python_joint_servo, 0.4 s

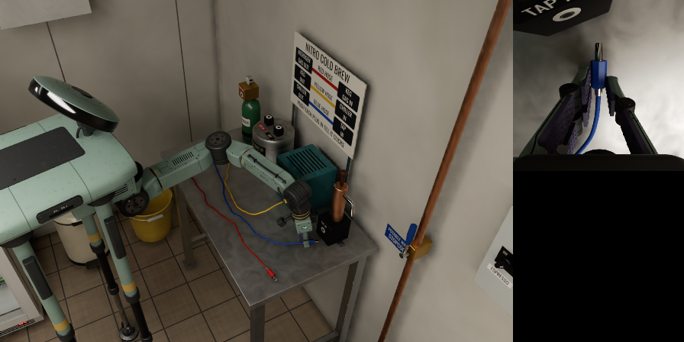R joints 3 100 89 85 -91 -86 -57, 665 -433 35, 16 -9 -98, -52 -85 0, 17. Torso joints 578. Base. Camera -150 -1153 1328, 47 58 -67, 78 -63 0
arm.servo_j([0.047, 1.745, 1.554, 1.484, -1.588, -1.503, -0.990])
arm.gripper.move(0.017)
torso.move(0.578)
base.move(0.000, 0.000, 0.000)

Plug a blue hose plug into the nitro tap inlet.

arm.servo_j([0.079, 1.796, 1.544, 1.452, -1.599, -1.571, -1.325])
arm.gripper.move(0.008)
